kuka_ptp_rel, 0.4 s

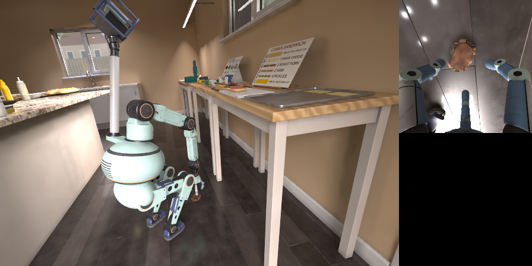R joints 1 97 71 -12 -1 88, 352 -9 88, 0 0 -100, 22 -98 0, 86, tips 0 -51 147, 44 25 146, -44 25 147. Torso joints 10. Base. Camera -550 -905 1028, 71 63 -32, 64 -76 -9

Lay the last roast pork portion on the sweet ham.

PTP_REL {A1 -0.03, A2 0.79, A3 -1.10, A4 1.33, A5 0.40, A6 -1.30}
GRIP(86.0)
